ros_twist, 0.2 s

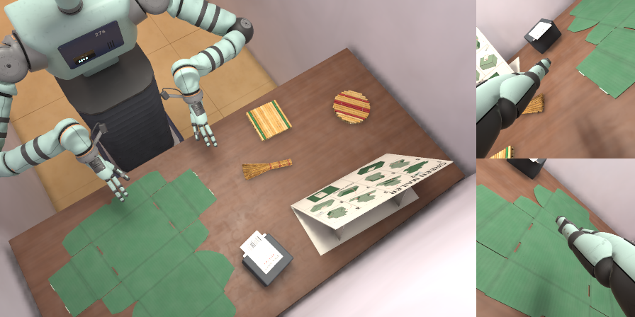R 440 -152 916, 0 14 -99, 100 -4 0, 26, tips 51 84 64, 22 120 82, 3 126 89. L 439 154 916, -1 -14 -99, -100 -5 1, 23, tips 47 -88 62, 22 -117 86, 3 -128 86. Base. Camera 959 -75 2051, -29 23 -93, 56 83 3

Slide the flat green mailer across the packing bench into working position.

right_twist: {linear: {x: 0.013, y: -0.012, z: -0.007}, angular: {x: 0.00, y: 0.00, z: 0.00}}
right_gripper: {position: 0.025}
right_thumb: {thumb_x: -0.007, thumb_y: 0.005, thumb_z: 0.001}
right_index: {index_x: -0.003, index_y: 0.009, index_z: -0.005}
right_middle: {middle_x: 0.000, middle_y: 0.004, middle_z: -0.006}
left_twist: {linear: {x: 0.013, y: -0.012, z: -0.007}, angular: {x: 0.00, y: 0.00, z: 0.00}}
left_gripper: {position: 0.023}
left_thumb: {thumb_x: 0.000, thumb_y: 0.000, thumb_z: 0.000}
left_index: {index_x: 0.000, index_y: 0.000, index_z: 0.000}
left_middle: {middle_x: 0.000, middle_y: 0.000, middle_z: 0.000}
cmd_vel: {linear: {x: 0.000, y: 0.000}, angular: {z: 0.00}}
